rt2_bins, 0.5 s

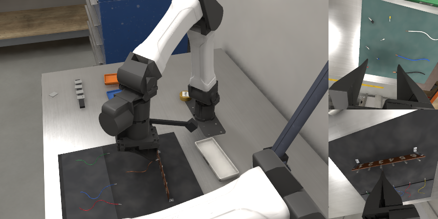R 281 -109 58, 7 1 -100, 8 100 2, 0. L 397 296 105, -8 -3 -100, 0 100 -3, 75. Camera 433 492 697, -23 -76 -61, -96 29 0

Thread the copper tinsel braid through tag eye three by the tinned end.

0 124 126 129 125 132 122 255 128 128 128 128 128 128 0
